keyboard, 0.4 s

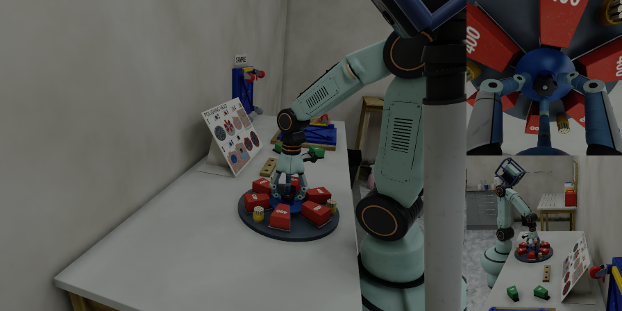R 180 441 780, 1 100 0, -18 0 -98, 49, tips 0 -33 146, 28 16 146, -29 17 146. Base. Camera 499, 0 36 93, 100 0 0

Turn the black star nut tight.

> e1 x23 thumb 0 12 0 index -9 -6 0 middle 10 -6 0
